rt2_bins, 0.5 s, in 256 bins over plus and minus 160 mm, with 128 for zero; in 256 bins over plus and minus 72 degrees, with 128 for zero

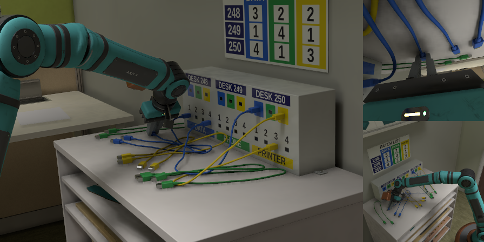R 869 272 19, 17 61 -77, -96 27 0, 13. Camera -194 -963 436, 67 70 -24, 71 -70 -6

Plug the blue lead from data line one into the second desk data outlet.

0 118 87 190 128 128 93 254
